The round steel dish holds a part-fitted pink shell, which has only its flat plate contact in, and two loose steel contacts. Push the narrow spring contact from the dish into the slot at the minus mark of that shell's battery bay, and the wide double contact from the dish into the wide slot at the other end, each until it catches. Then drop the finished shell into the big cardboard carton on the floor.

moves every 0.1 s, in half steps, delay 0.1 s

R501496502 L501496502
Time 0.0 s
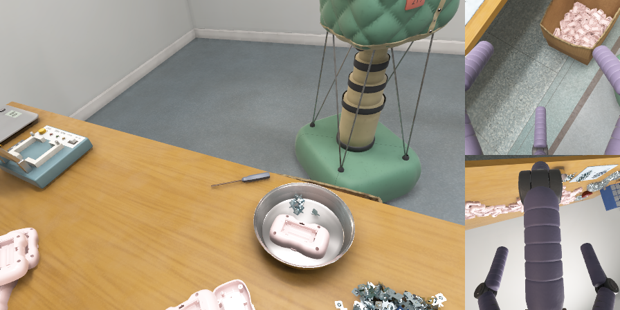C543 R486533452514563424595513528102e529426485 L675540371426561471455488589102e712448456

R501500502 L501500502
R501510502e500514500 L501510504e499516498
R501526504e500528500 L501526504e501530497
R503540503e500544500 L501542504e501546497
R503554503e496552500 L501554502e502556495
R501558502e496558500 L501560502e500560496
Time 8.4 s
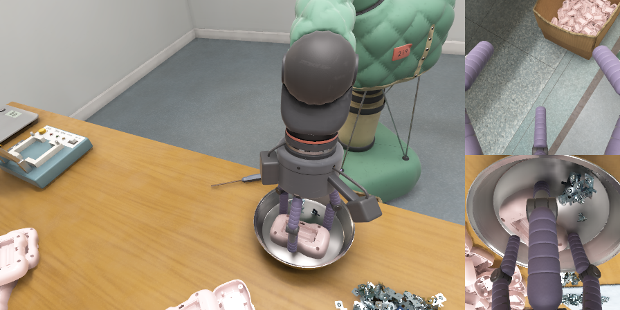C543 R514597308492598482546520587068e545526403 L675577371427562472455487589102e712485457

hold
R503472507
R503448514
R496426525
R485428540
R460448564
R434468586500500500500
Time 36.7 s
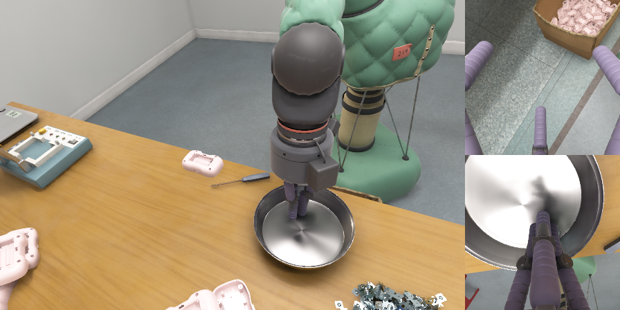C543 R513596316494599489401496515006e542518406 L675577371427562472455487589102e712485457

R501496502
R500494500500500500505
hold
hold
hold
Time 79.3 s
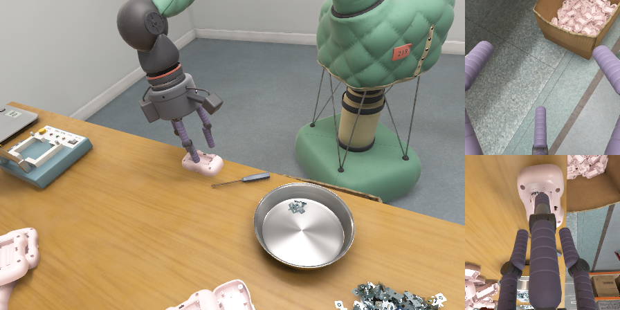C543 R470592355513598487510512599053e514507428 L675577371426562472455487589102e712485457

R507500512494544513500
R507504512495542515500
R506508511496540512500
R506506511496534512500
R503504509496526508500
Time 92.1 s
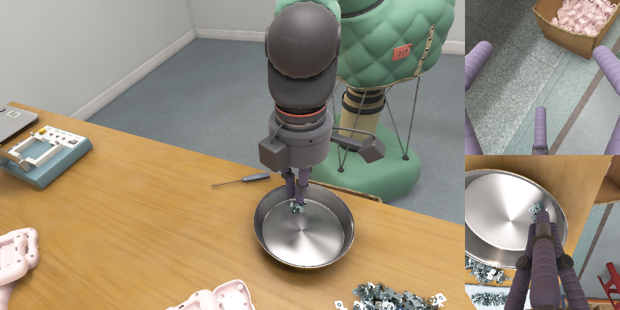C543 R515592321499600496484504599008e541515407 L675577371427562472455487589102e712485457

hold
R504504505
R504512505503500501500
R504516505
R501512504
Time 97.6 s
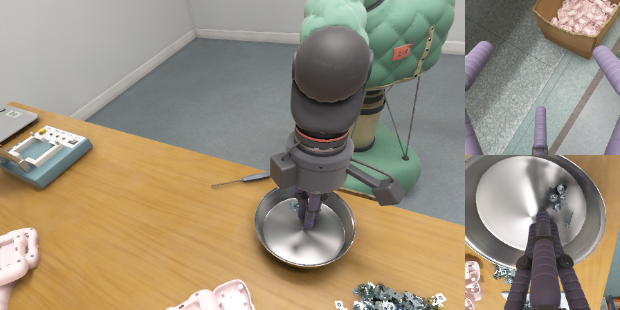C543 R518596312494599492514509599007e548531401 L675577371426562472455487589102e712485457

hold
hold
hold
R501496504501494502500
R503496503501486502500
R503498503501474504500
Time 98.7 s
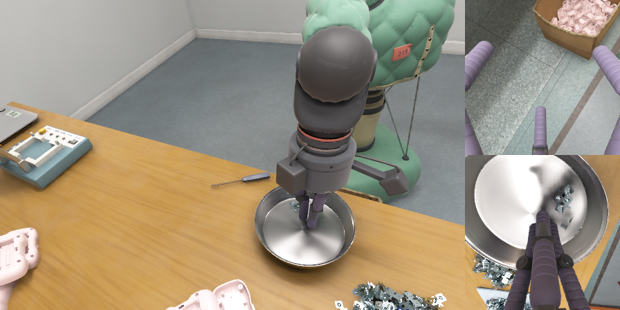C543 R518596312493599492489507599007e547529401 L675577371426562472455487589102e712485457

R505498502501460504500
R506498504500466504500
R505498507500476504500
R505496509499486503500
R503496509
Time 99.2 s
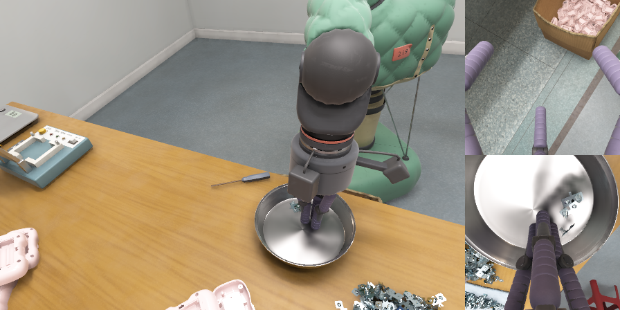C543 R519597312492599491462506592007e547525402 L675577371426562472455487589102e712485457

R506496511
R504496511500500500500
hold
R503496509
R505496509
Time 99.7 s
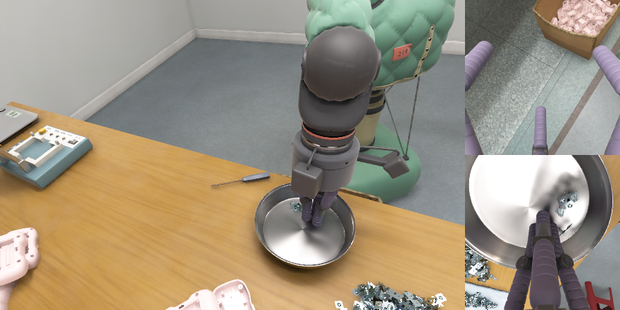C543 R520597313492599490459506591007e546521403 L675577371426562472455487589102e712485457

hold
hold
hold
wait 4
R501496502
hold
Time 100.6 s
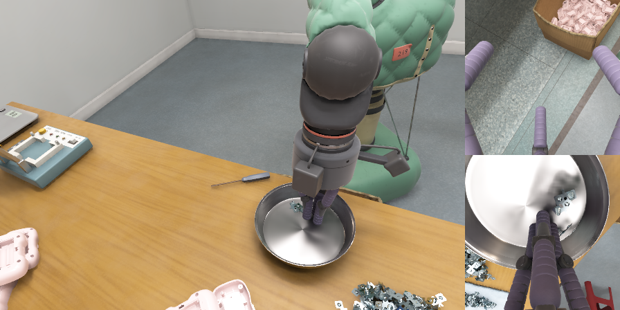C543 R520597314492599490459506591007e546519404 L675577371427562472455487589102e712485457

hold
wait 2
R500488504
R496484506
R495482510
R496484517
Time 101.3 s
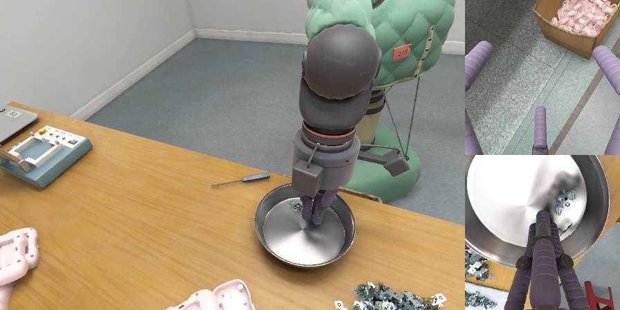C543 R520596314492599490459506591007e546519404 L675577371427562472455487589102e712485457

R498490518
R502492516
R505496513
R508496510
R508494510
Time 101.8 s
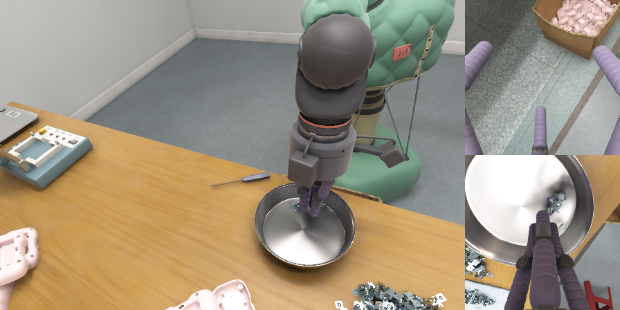C543 R519595316492599490459506591007e544514405 L675577371426562472455487589102e712485457

R508494510
R508494510
R508496510
R508496510
R508496510
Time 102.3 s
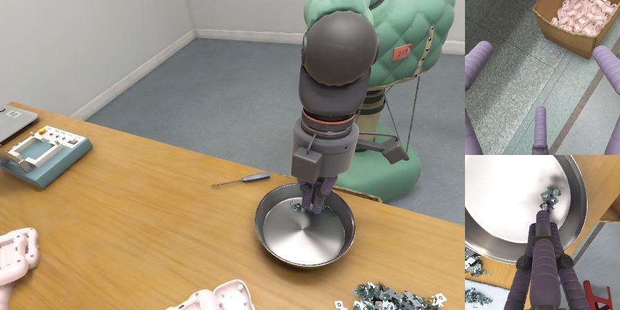C543 R521595318492599490459506591007e544511406 L675577371426562472455487589102e712485457

hold
hold
R501494504
hold
hold
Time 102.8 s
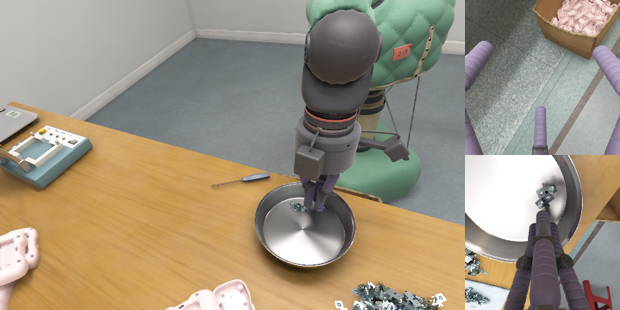C543 R522595319492599490459506591007e544510407 L675577371427562472455487589102e712485457

hold
R501490502
R500486500500496500500
R500484500502488499500
R501490502502480499500
R503494503504470500500
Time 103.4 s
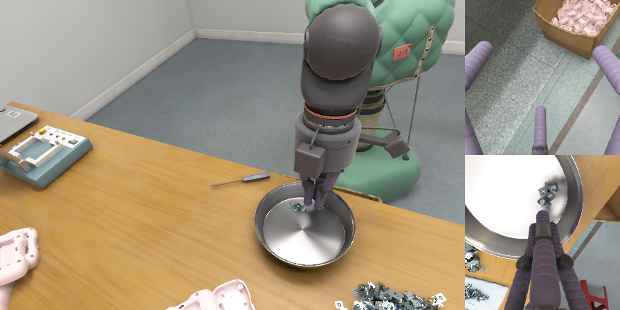C543 R521593318493599491456505590007e544509407 L675577371427562472455487589102e712485457

R503496503504464500500
R505496502504458500500
R505496502504458500500
R505496502506458500500
R505494502506458500500
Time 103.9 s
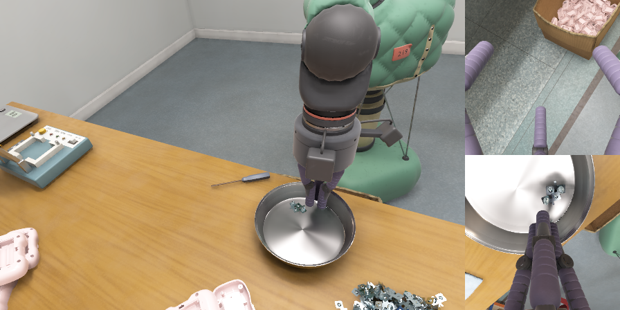C543 R522593318495600492433502574007e544511406 L675577371427562472455487589102e712485457

R505496502506458500500
R503498503504458500500
R503498503504458500500
R503500503504458500500
R504498500504460500500
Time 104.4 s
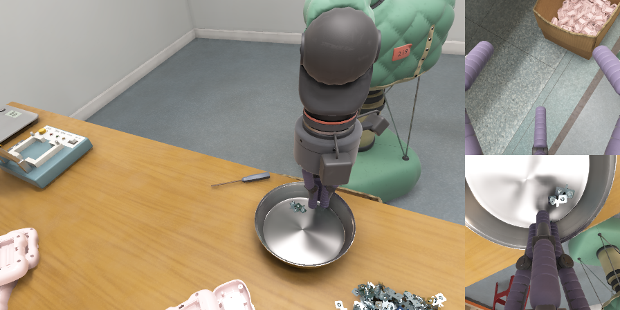C543 R523593318497600495413500550007e545515405 L675577371427562472455487589102e712485457

R505498502504462500500
R505498502504470500500
R503498503503478501500
hold
R501496504500494500500
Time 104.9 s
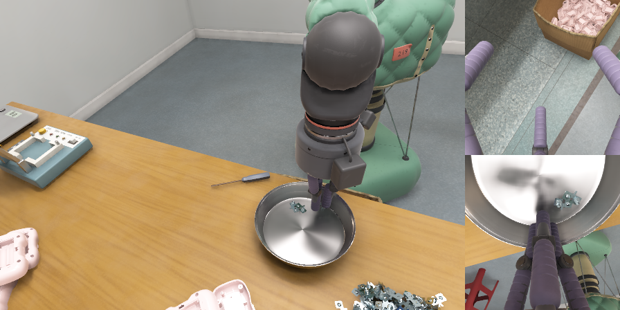C543 R523594318498600498404498528007e546520403 L675577371427562472455487589102e712485457

hold
hold
hold
R502498506
R502500506
R502502506
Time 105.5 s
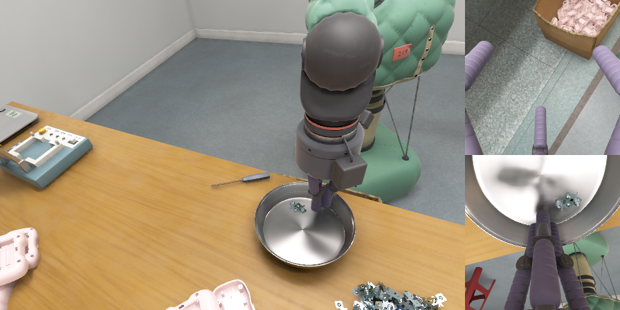C543 R523594318498600498403499526007e546520403 L675577371427562472455487589102e712485457

R502502506498500501500
hold
hold
hold
R503496503
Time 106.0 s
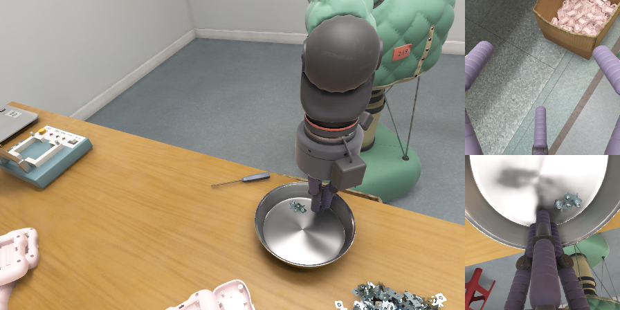C543 R523595318498600497404498526007e546518404 L675577371426562472455487589102e712485457

hold
R503496503500500500503
R501496504500500500503
R501496504500500500503
R501494504500500500503
R501494504500500500496
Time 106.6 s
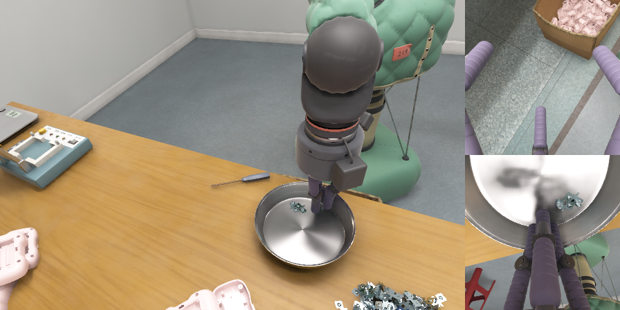C543 R523595318498600498403498526011e546519404 L675577371427562472455487589102e712485457

hold
hold
hold
hold
hold
hold
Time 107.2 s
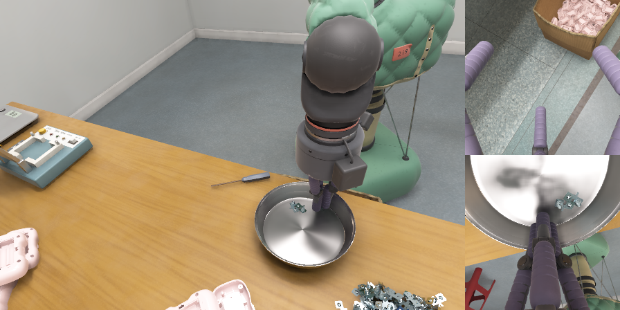C543 R523595318498600498403499526004e546519403 L675577371427562472455487589102e712485457

R499494503
R498494501
hold
R498498501
hold
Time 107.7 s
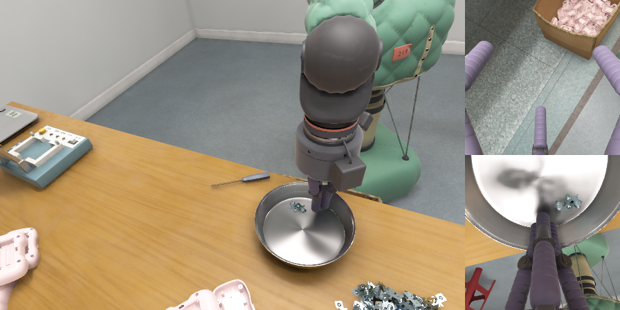C543 R523595318498600498403499526003e546520403 L675577371427562472455487589102e712485457

hold
hold
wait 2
R501496504500500500503
hold
R501494504
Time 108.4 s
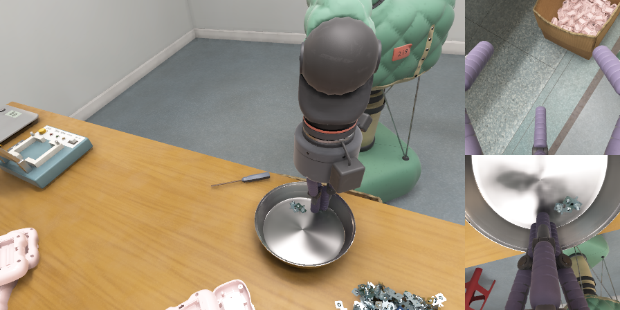C543 R522595317498600498403499526003e546522403 L675577371427562472455487589102e712485457

R502488506498502501500
R501484504498508501500
R501486504498518501500
R500490500497530499500
R500496500496538500500
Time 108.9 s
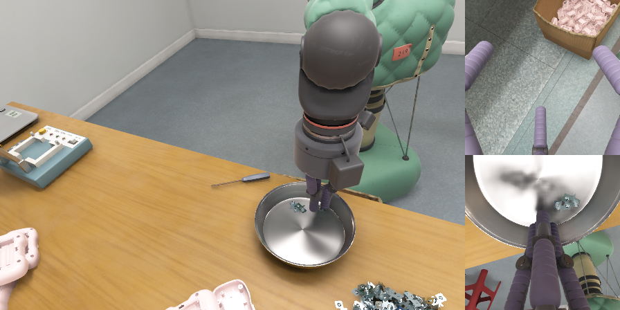C543 R522593317498600497405499532008e546521403 L675577371426562472455487589102e712485457

R497496499496544500500
R496494500496546500500
R497494499496546500500
R498496501496546500500
R498494501496546501500
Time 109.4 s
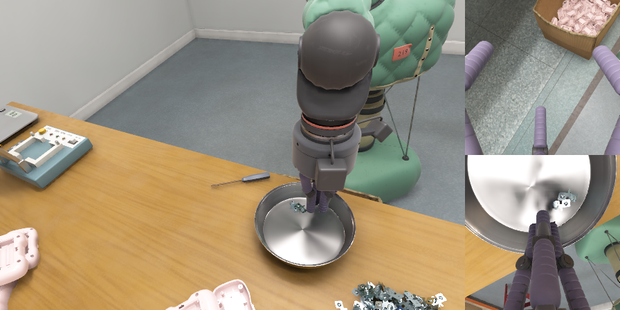C543 R521593316497600495421501561008e546521403 L675577371427562472455487589102e712485457

R498496501496546501500
R497496499496546500500
R497496499494546500500
R496494500494546500500
R496494500496546500500
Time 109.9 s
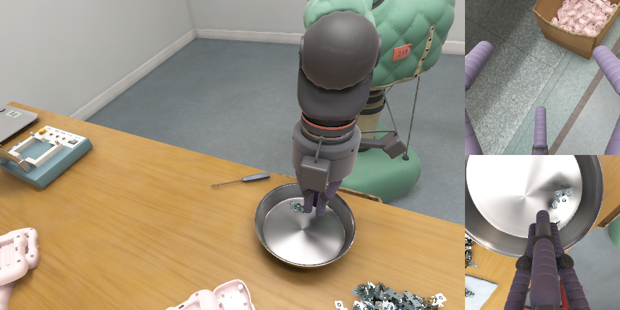C543 R521593315495600493446503584008e546520403 L675577371427562472455487589102e712485457

R497494499496546500500
R498496501496540500500
R499498503496532501500
R501502504498520501500
R501506504
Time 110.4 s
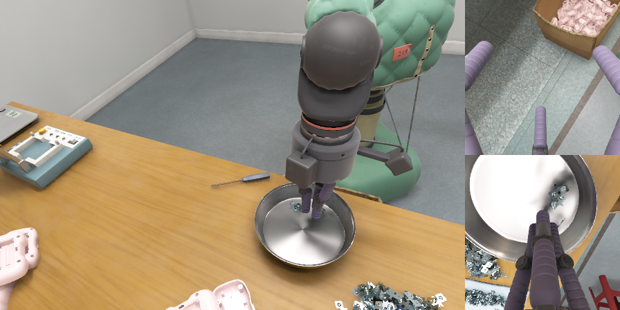C543 R520593314493599492474505596008e546520403 L675577371427562472455487589102e712485457

hold
hold
R501496504
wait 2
R504496505
R505496507
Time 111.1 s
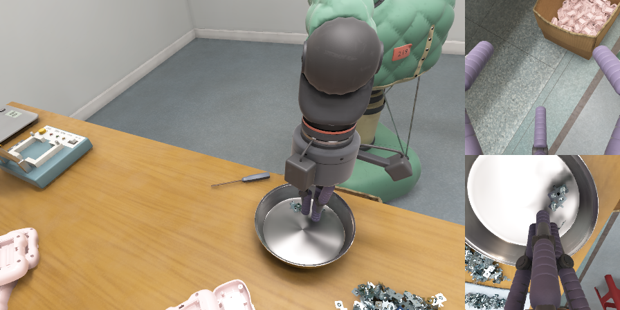C543 R520595314493599493476505597008e546521403 L675577371427562472455487589102e712485457

R505496509
R506496511
R506496511
R508496510
R505494507
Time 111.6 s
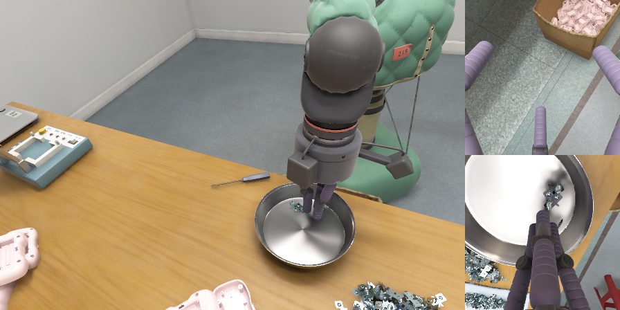C543 R521595315492599493476505597008e546518404 L675577371426562472455487589102e712485457

hold
hold
hold
R502496506
R505496507
R505496507499500498500
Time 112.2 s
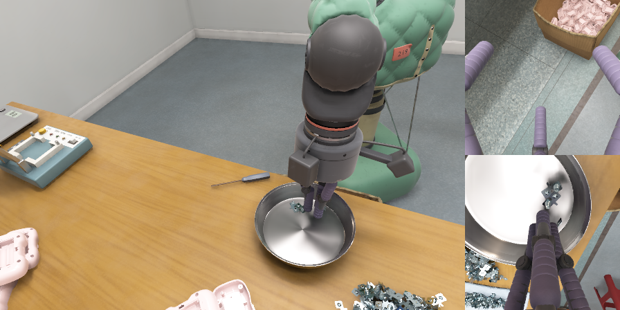C543 R521595316493599493476505597008e546517404 L675577371427562472455487589102e712485457

R505494507
R505494507
R505496509
hold
hold
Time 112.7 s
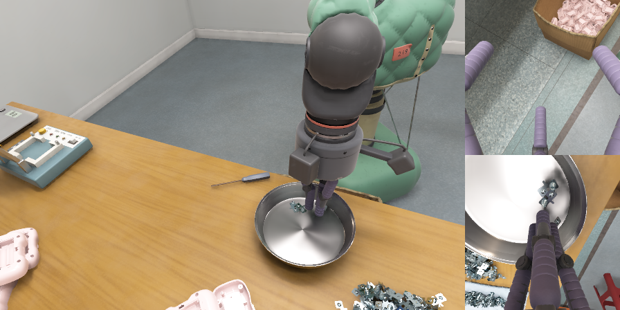C543 R522595317493599492476506597008e545515405 L675577371427562472455487589102e712485457

hold
hold
hold
R497486503500500500504
R493480505503500501500
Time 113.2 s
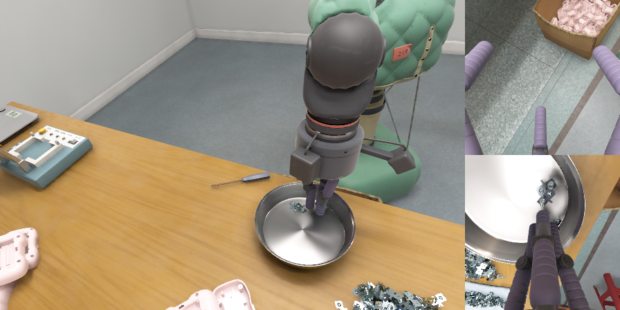C543 R522595317493599492476506597008e545514405 L675577371427562472455487589102e712485457

R480480510505500502500
R473488512507498502500
R474496512507482502500
R486498507505460502500
R497496503506428504500
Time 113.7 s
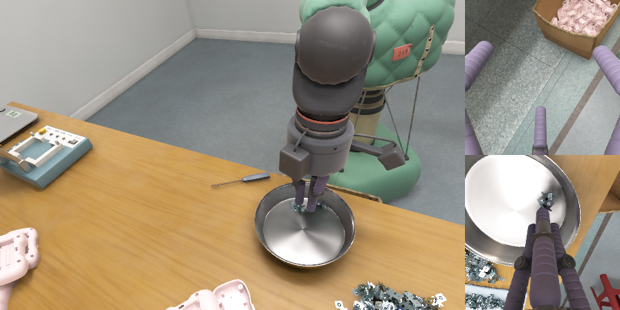C543 R518593318493600496474502596012e545517404 L675577371427562472455487589102e712485457

R501496504508404505500
R501496504508384505500
R501496504508374505500
R501496504510368505500
R502496506510366505500
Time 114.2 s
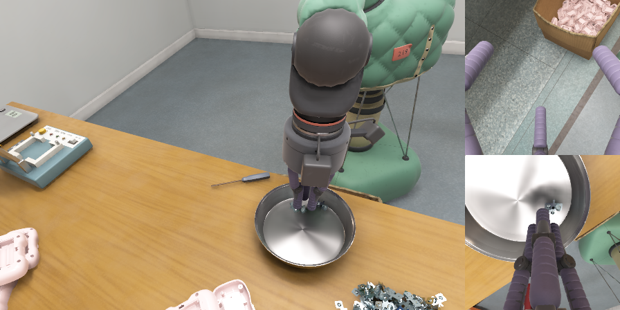C543 R517593318492600496418496557012e545518404 L675577371427562472455487589102e712485457

R501496504510366505500
R501496504510366505500
R501494504511366507500
R501496504511366507500
R503496503510366505500
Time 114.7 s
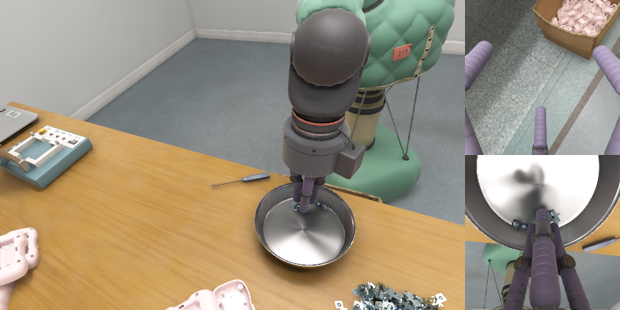C543 R517593318493600496408492462012e545518404 L675577371427562472455487589102e712485457

R504496505510368505500
R501496504508378504500
R501494504508390504500
R501496504506412504500
R501496504505432502500
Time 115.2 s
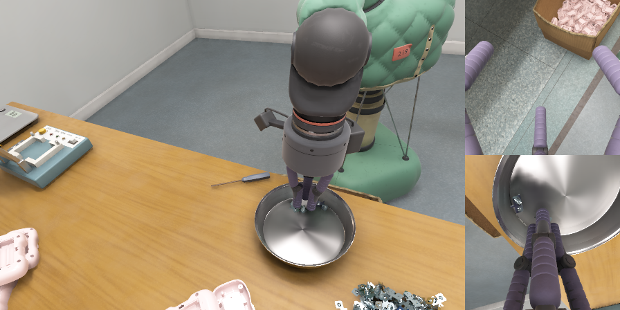C543 R517593318493600496477495403012e545518404 L675577371426562472455487589102e712485457

R501496504503460501500
hold
hold
hold
hold
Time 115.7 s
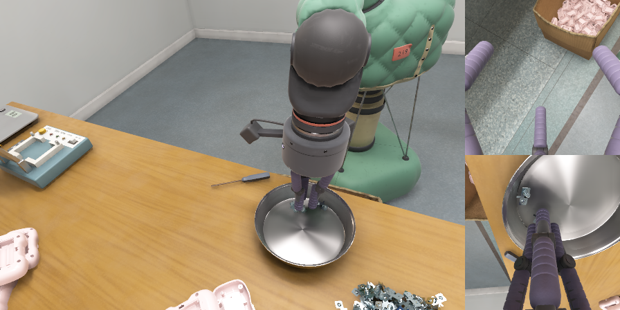C543 R517593318493600497508497400012e545519404 L675577371427562472455487589102e712485457

R502500506499500503500
R502506506
R502510506
R501508504
R501506504
R501504504
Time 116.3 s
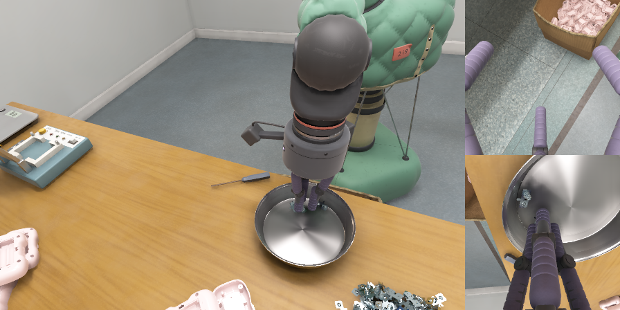C543 R517595318492600496508497400012e544518404 L675577371426562472455487589102e712485457

R501504504
hold
R501500504
hold
hold
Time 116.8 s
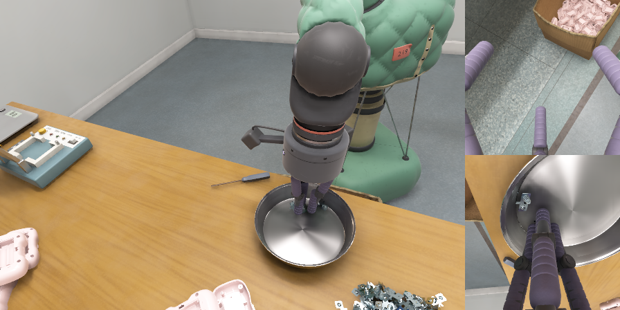C543 R517596318492600496508497400012e544519404 L675577371427562472455487589102e712485457

R500498504
R500498504500500500495
hold
R501498504
hold
hold
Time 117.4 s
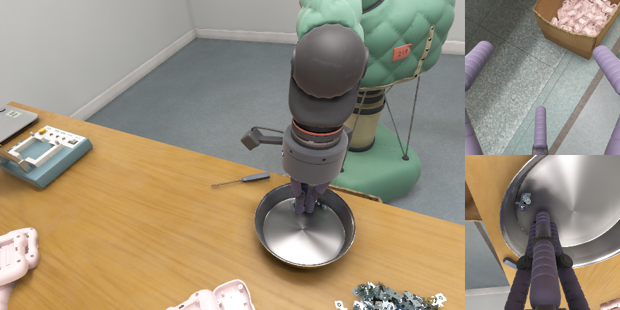C543 R517597318492600496508497400004e544519404 L675577371427562472455487589102e712485457

hold
hold
hold
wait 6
R503490503
R503484503
